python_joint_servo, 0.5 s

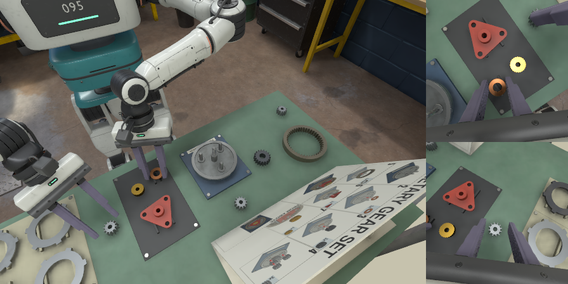R joints 59 31 -54 95 -127 79 19, 601 -103 54, 45 27 -85, 52 -86 0, 48. L joints 89 23 -95 95 -103 77 55, 512 44 30, 23 -8 -97, -33 -94 0, 37. Torso joints 355. Camera 863 72 591, -55 23 -81, 41 91 -2
right.servo_j([1.024, 0.535, -0.941, 1.661, -2.221, 1.383, 0.337])
right.gripper.move(0.048)
left.servo_j([1.548, 0.397, -1.653, 1.660, -1.802, 1.341, 0.961])
left.gripper.move(0.037)
torso.move(0.355)

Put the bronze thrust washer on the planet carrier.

right.servo_j([1.028, 0.535, -0.940, 1.662, -2.218, 1.386, 0.337])
left.servo_j([1.661, 0.575, -1.615, 1.703, -1.703, 1.445, 1.043])
left.gripper.move(0.000)
torso.move(0.353)
